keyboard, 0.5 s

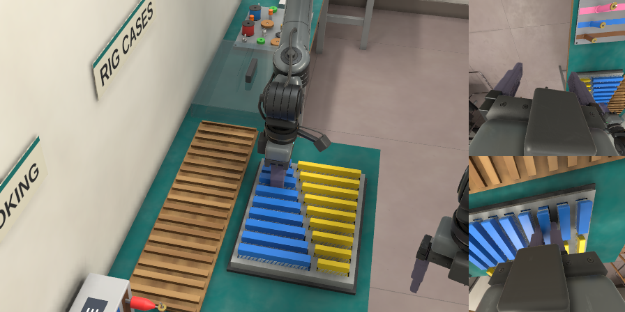R 102 905 983, 0 100 0, 23 0 97, 17. L 320 725 546, 0 100 0, -88 0 48, 94. Base. Camera 953, 1 65 76, 100 -1 0

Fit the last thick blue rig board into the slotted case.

R> f6 z15
